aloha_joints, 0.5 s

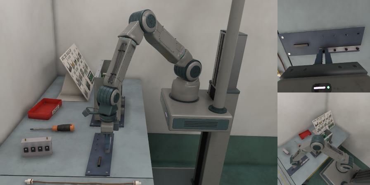R joints -28 46 20 100 -24 38 62, 449 358 35, 0 0 -100, 0 -100 0, 8. Torso joints 505. Base. Camera 388 1250 639, -6 -92 -38, -100 4 6
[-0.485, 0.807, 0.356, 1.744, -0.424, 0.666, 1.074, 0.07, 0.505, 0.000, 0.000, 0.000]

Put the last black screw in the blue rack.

[-0.489, 0.816, 0.351, 1.742, -0.427, 0.659, 1.077, 0.05, 0.505, 0.000, 0.000, 0.000]
